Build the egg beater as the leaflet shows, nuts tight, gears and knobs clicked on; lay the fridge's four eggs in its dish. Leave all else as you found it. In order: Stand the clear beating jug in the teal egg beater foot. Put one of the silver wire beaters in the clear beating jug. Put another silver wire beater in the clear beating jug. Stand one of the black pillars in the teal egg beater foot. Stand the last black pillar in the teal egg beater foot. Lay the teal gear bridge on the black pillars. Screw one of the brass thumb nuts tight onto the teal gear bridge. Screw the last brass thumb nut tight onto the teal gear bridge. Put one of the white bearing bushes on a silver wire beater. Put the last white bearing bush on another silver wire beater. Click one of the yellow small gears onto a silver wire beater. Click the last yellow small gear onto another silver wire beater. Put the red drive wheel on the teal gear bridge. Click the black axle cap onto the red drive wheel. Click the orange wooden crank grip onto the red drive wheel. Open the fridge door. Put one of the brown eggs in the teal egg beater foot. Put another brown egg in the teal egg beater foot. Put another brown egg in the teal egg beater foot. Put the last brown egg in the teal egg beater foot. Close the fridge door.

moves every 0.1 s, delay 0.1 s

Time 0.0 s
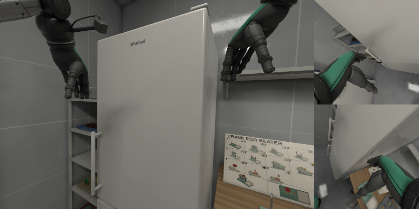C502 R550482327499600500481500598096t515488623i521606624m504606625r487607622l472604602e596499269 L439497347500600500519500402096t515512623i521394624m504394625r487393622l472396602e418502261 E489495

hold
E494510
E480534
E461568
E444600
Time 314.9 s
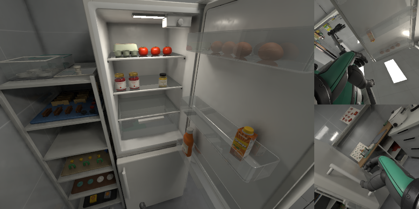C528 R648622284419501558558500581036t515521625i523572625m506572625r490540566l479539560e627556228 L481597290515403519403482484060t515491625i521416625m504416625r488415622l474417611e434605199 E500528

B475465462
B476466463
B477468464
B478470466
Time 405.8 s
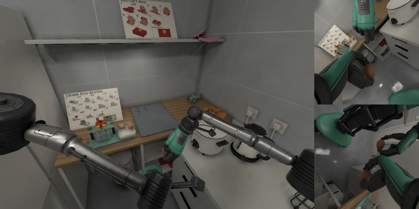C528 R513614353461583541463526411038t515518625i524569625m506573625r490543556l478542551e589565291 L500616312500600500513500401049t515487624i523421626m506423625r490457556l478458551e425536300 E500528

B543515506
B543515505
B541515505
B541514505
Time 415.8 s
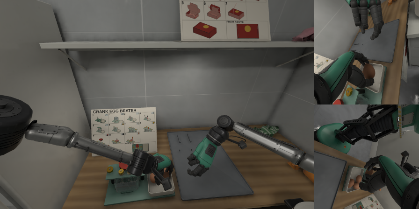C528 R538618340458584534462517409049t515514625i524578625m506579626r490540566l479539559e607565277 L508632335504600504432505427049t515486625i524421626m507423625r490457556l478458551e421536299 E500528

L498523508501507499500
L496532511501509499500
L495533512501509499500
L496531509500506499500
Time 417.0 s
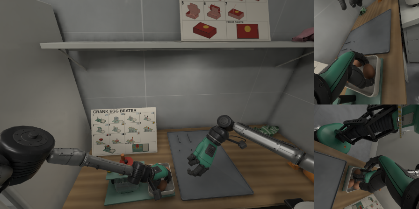C528 R538618340458584534462517409049t515514625i524578625m506579626r490540566l479539559e607565277 L506657341506600504423507437051t515487624i524421626m507422625r490457556l478458551e425556299 E500528

Lt500502500i500498500m500498500
L500500500t500503500i500497500m500497500
Lt500504500i500496500m500494500r500501501l500501501
Lt500502500r500503503
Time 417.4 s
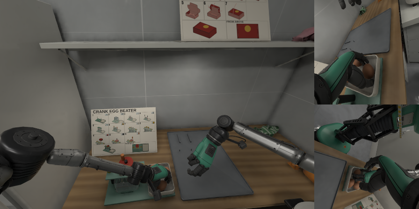C528 R538618340458584534462517409049t515514625i524578625m506579626r490540566l479539559e607565277 L506658341506600504423507437056t515490624i524418626m507420625r490457556l478458551e425556299 E500528

Lr500502506l501502505
Ll501501503
Lr500500503l501501506
Lr500500502
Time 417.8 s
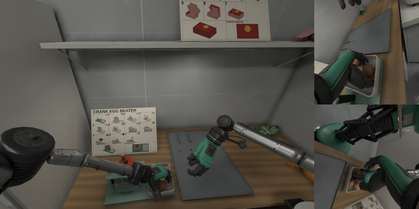C528 R538618340458584534462517409049t515514625i524578625m506579626r490540566l479539559e607565277 L506658341506600504423507437060t515491624i524416625m507416625r490460561l478460555e425556299 E500528

Lr500500502l500501504
Lr500500502
L500498500r500500502
L500490500r500500502
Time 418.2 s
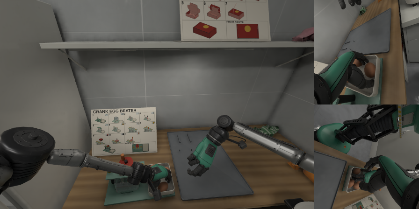C528 R538618340458584534462517409049t515514625i524578625m506579626r490540566l479539559e607565277 L506658341506600504423507437060t515491624i524416625m507416625r490460564l478461559e425556299 E500528

L500481500e500480504
L500473500e498474504
L500469499e497471503
L499464494500497500500
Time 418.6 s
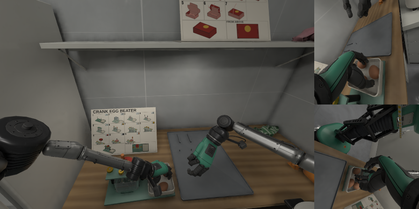C528 R538618340458584534462517409049t515514625i524578625m506579626r490540566l479539559e607565277 L506649341506600505423507437060t515491624i524416625m507416625r490460566l478461560e424550300 E500528

L500459488500493500500
L501459479499488500500
Re500499500 L500462472499485501500e486483494
Re500500500 L500466471500484501500e489487495
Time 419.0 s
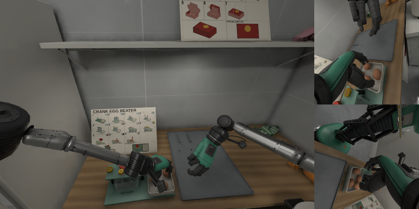C528 R538618340458584534462517409049t515514625i524578625m506579626r490540566l479539559e607565277 L506633335505600505431507428060t515491624i524416625m507416625r490460566l478461560e419539299 E500528

L501469474500485500500e494488497
L501477479499488500500
L500482486500491500500
L500493492
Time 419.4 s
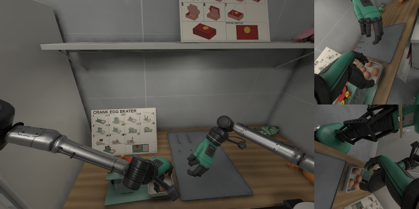C528 R538619340458584534462517409049t515514625i524578625m506579626r490540566l479539559e606566277 L506623325504600506447507416060t515491624i524416625m507416625r490460566l478461560e415536297 E500528

hold
hold
hold
B498500500
B492499499
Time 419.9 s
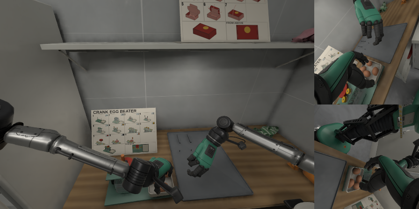C528 R538619340458584534462517409049t515514625i524578625m506579626r490540566l479539559e607566277 L506621324504600506449507414060t515491624i524416625m507416625r490460566l478461560e415535297 E500528

B484499497
B474498495
B465497493
B457496492
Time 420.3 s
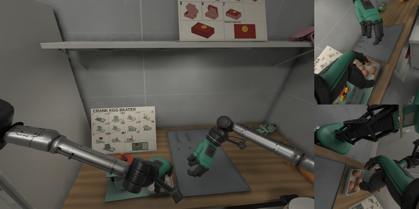C528 R538619340458584533462517409049t515514625i524578625m506579626r490540566l479539559e607565275 L506622323504600506449507414060t515491624i524416625m507416625r490460566l478461560e415535295 E500528

B450496491
B443496490
B438496488
B434495487
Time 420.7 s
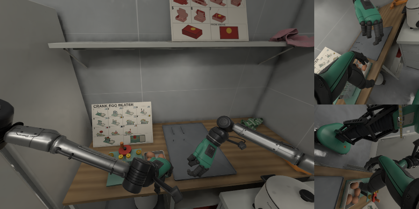C528 R538619340458584534462517409049t515514625i524578625m506579626r490540566l479539559e607566273 L506621323504600506449507415060t515491624i524416625m507416625r490460566l478461560e416535294 E500528

B431495487
B428495487
B427495487
B427494486
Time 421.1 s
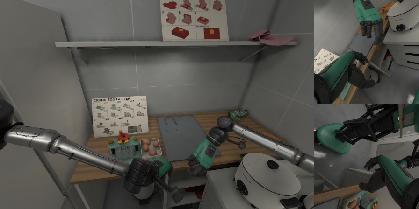C528 R538619340458584534462517409049t515514625i524578625m506579626r490540566l479539559e607566273 L506621323504600506449507415060t515491624i524416625m507416625r490460566l478461560e416535293 E500528

B428495486
B431495487
B435495488
L499500501 B439495489
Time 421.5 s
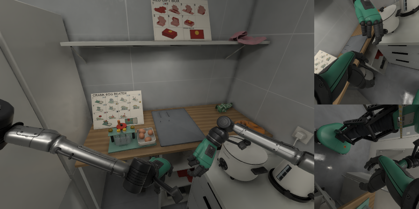C528 R538619340458584534461517409049t515514625i524578625m506579626r490540566l479539559e606566278 L506621324504600506449507415060t515491624i524416625m507416625r490460566l478461560e415535298 E500528

B444496490
B451497491
B459497492
B467497494
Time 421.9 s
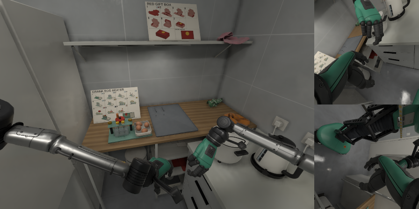C527 R538619341458584534461518409049t515514625i524578625m506579626r490540566l479539559e606566278 L506621324504600507449508415060t515491624i524416625m507416625r490460566l478461560e415535298 E500528

B476498496
B485499497
hold
hold
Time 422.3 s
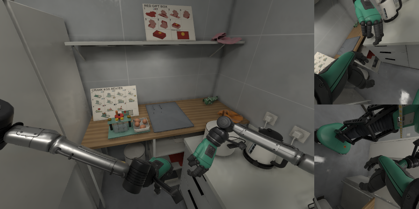C527 R538619341458584534461518409049t515514625i524578625m506579626r490540566l479539559e606566278 L506621324504600507449508415060t515491624i524416625m507416625r490460566l478461560e415535298 E500528

hold
L488500509504495502500t500495500i500505500m500505500 B499500500
L474499514510489505500
L461499520515483507500t500495500i500505500m500505500e490504496
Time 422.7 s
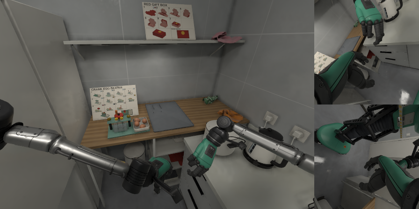C528 R538619340458584534462517409049t515514625i524578625m506579626r490540566l479539559e607566276 L504621324503600508451508413058t515490625i524417625m507417625r490460566l478461560e415535296 E500528

Re500500500 L452498526517480509500t500496500i500505500m500505500e493504497
L447498531518478510500t500496500i500505500m500505500e493506497
L445497533517477511500t500496500i500505500m500505500e494507498
L445497531515477511500t500496500i500505500m500505500e493514496
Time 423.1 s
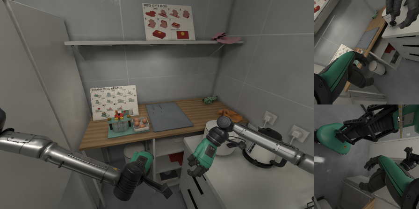C528 R538619340458584534462517409049t515514625i524578625m506579626r490540566l479539559e607566278 L485620337486595529473525407045t515484625i524424626m507424625r490460566l478461560e411537296 E500528

L444494529513477511500t500496500i500505500m500505500
L443491527511477512500t500496500i500505500m500505500
L442490525509477512500t500496500i500506500m500505500
L442488524507477512500t499495500i500506500m500505500e498498499
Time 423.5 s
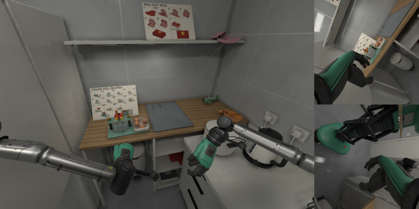C528 R538619340458584534462517409049t515514625i524578625m506579626r490540566l479539559e607566277 L461618349461584537499540408035t516480625i524430626m507430625r490460566l478461560e408542293 E500528

L442486523504477512500t499495500i500506500m500505500e498496499
L442483522501477512500t500495500i500506500m500505500e498494499
L441482519499478511500t500495500i500506500m500505500e498495499
L441478517497478510500t500495500i500506500m500505500e497493498
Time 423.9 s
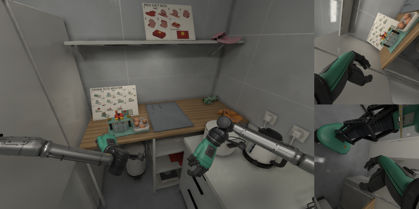C528 R538619340458584534462517409049t515514625i524578625m506579626r490540566l479539559e606566277 L436612358437574525521547414022t515474625i524438626m507436625r490460566l478461560e406541292 E500528

L441476514494478510500t500495500m500505500e497494498
L441473511492478509500t500494500m500504500e499490499
L442472509490478508500t500494500
L442470507487478507500t500498500i500501500
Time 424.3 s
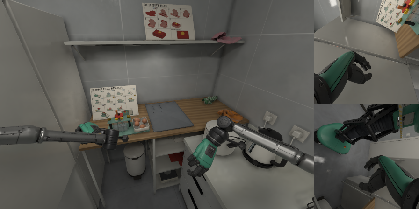C528 R538619340458584534462517409049t515514625i524578625m506579626r490540566l479539559e607566277 L413603362425566502538546420011t515469625i524443626m507442625r490460566l478461560e405538292 E500528

L444469504485479506500t500495498i499503499m499503499r500500499l501500499
L448469501485480505500t500498500i500500499m500501500r500499500l501500500
L453471499485482504500i500499500r500500501
L460477497488486503500m500499501r500500501e508498505
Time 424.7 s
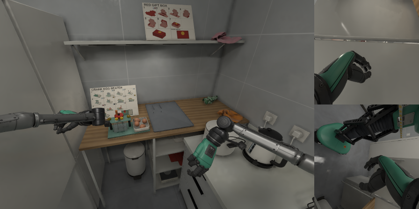C528 R538619340458584534462517409049t515514625i524578625m506579626r490540566l479539559e607566277 L387589363425554462561534429002t515462624i523445625m506445625r490460565l479461559e406536292 E500528

L466484496491490502500e505499503
L472491496495494502500e500500499
L477497496498498501500e495499496
L481499497
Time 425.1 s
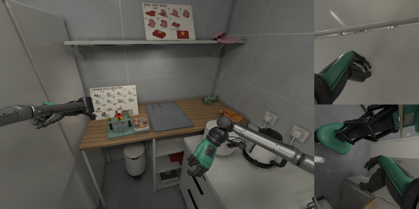C528 R538619340458584534462517409049t515514625i524578625m506579626r490540566l479539559e606566277 L373582361432546443571526435004t515463625i524443625m506444626r490460566l479461560e408536293 E500528

L480500494501500500500m500496501
L477500491505502499500m501492503
L472499488509503499500m501490504
L467499486512504498500m501488505
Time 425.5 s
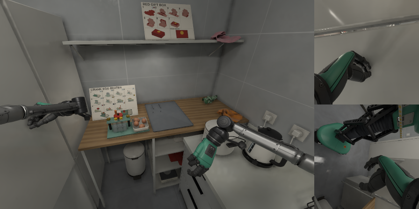C528 R538619340458584534461517409049t515514625i524578625m506579626r490540566l479539559e605565276 L366581359431546445570527434000t515463625i523445625m506452622r490460566l479461560e403534290 E500528

L463500485514505497500m501486506
L460500486516506497500m501484506e464501465
L458500488517506497500m500484506e467504464
L458500492517506497500m500485506e472506465
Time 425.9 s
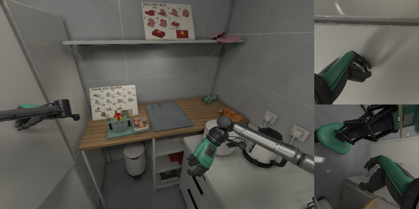C528 R538619340458584534461517409049t515514625i524578625m506579626r490540566l479539559e606566277 L355581357428557461565537434002t515463625i524444625m506449623r490460566l479461560e391532279 E500528

L460501496517507497500m499486505e476510468
L463501500517508497500
L466500503517508498500m500494501
L468499506517508498500m500499500
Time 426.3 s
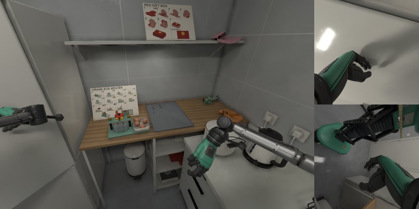C528 R538619340458584534462517409049t515514625i524578625m506579626r490540566l479539559e607566277 L340581356427566482560550438008t515463625i524444625m506435628r490460566l479461560e382536267 E500528

L470499508517508498500m501507498
L470499511517508498500m500510497
L471499513516508498500
L473500515515508498500
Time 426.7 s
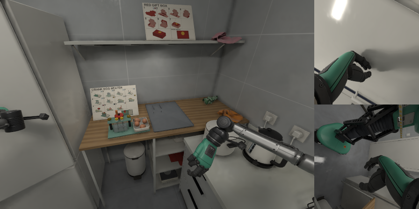C528 R538619340458584534462517409049t515514625i524578625m506579626r490540566l479539559e606566277 L327581360428569506556562445006t515463625i524444625m506439627r490460566l479461560e378538261 E500528

L474500517515507498500
L476501518514506498500
L479502518512506498500i502493502m501497501
L483502516510505499500i502492503
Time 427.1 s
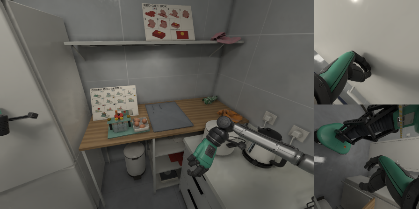C528 R538619340458584534461517409049t515514625i524578625m506579626r490540566l479539559e606566278 L316581367432568528552571453001t515463625i522449624m506445625r490460566l479461560e378541262 E500528

L487501514509504499500i502491503
L490500512508504499500i502492503
L493499511507503500500
L496499506504502500500i500499500
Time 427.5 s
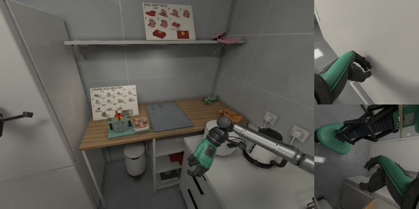C528 R538619340458584534462517409049t515514625i524578625m506579626r490540566l479539559e607566277 L311582373435565541551576460005t515463625i524441626m507443625r490460566l479461560e382543267 E500528

Li500500499
hold
Li500499500
hold
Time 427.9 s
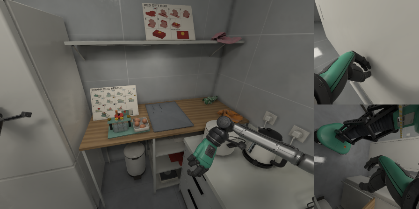C528 R538619340458584534462517409049t515514625i524578625m506579626r490540566l479539559e606566277 L310581375436563544550578461004t515463625i524444625m507443625r490460566l479461560e383545269 E500528

hold
Re501505500 L505503490t500505500i500492501m499495500e490502485
L511507479t500511500i501484501m499489500
L514510467t500516500i500483500m500485500
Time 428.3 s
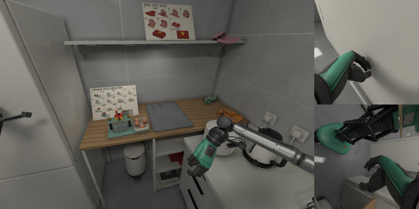C528 R538618340458584534462517409049t515514625i524578625m506579626r490540566l479539559e607565277 L311581374436563544550578461007t515464625i524442625m507442625r490460566l479461560e381544266 E500528

L517507462t500518500i500484500m500483500
L519509459m500488500
L519511460m500493500
L517510465
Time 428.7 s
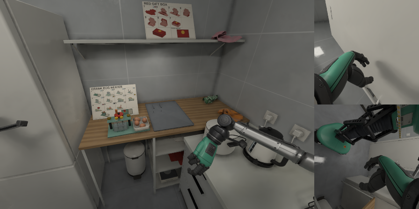C528 R538617340458584534462517409049t515514625i524578625m506579626r490540566l479539559e607565277 L318584359436563544550578462045t515483625i524422626m506423625r490460566l479461560e375543250 E500528

L513508471
L508505483
hold
hold
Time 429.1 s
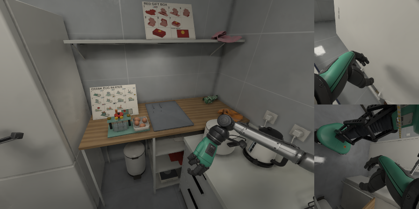C528 R538617340458584534462517409049t515514625i524578625m506579626r490540566l479539559e607565277 L323587348436563544550578462049t515485625i524421626m506421625r490460566l479461560e372543238 E500528

hold
hold
hold
hold
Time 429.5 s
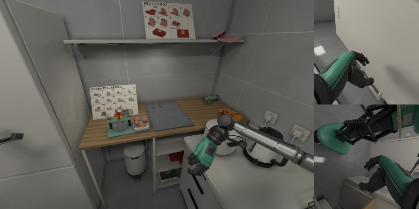C528 R538617340458584534462517409049t515514625i524578625m506579626r490540566l479539559e607565277 L323587347436563544550578461049t515485625i524421626m506421625r490460566l479461560e372543238 E500528

hold
hold
hold
hold
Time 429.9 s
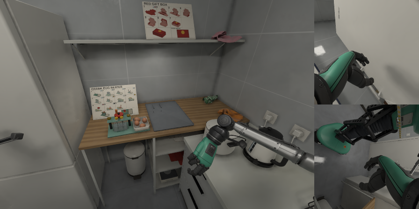C528 R538617340458584534462517409049t515514625i524578625m506579626r490540566l479539559e607565277 L323587348436563544550578461049t515485625i524421626m506421625r490460566l479461560e372543238 E500528

hold
hold
hold
hold
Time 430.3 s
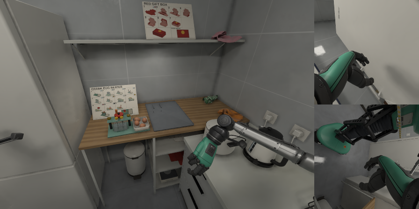C528 R538617340458584534462517409049t515514625i524578625m506579626r490540566l479539559e607565277 L323587348436563544550578461049t515485625i524421626m506421625r490460566l479461560e372543238 E500528

done
